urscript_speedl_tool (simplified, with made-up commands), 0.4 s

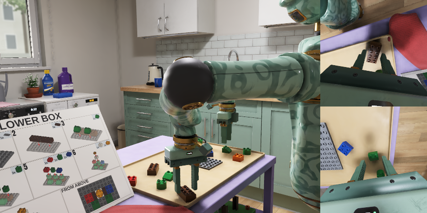R 269 339 1215, -1 100 0, 51 1 86, 48. L 65 364 807, 0 100 0, -94 0 -35, 42. Base. Camera 401, 0 16 99, 100 3 0

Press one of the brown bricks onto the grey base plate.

right: speedl(in_tool([0.000, 0.000, 0.000, 0.00, 0.00, 0.00]), a=5)
right: rq_move(144)
left: speedl(in_tool([0.000, 0.001, 0.020, 0.00, 0.00, 0.00]), a=5)
left: rq_move(251)
set_base([0.000, 0.000, 0.000])
